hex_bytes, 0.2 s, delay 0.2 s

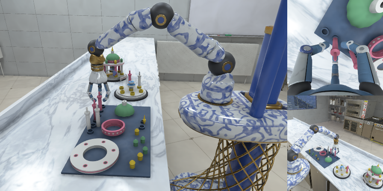R -212 424 892, 0 100 0, 14 0 -99, 35, tips 0 -26 147, 22 13 147, -22 13 147. Base. Camera 509, 1 41 91, 100 -2 0

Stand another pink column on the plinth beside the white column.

800800800800800800D288008328007D37E68008277E0800800800800
